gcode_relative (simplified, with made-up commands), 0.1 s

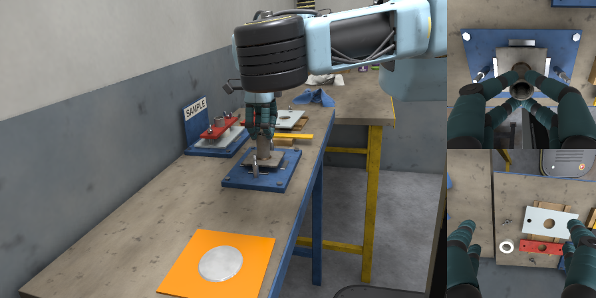R 317 -393 224, 0 0 -100, 0 100 0, 112, tips 19 -66 131, 19 66 131, -19 66 131, -19 -66 131. L 391 70 99, 1 -1 -100, -10 -99 1, 7, tips 19 11 130, 19 -12 130, -19 -7 129, -19 7 129. Base. Camera 235 839 378, 30 -88 -37, -95 -28 -10

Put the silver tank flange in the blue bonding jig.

T2 G91 G1 X-0.3 Y0.1 Z-4.6 A0.0 B0.0 C0.0 S0.0
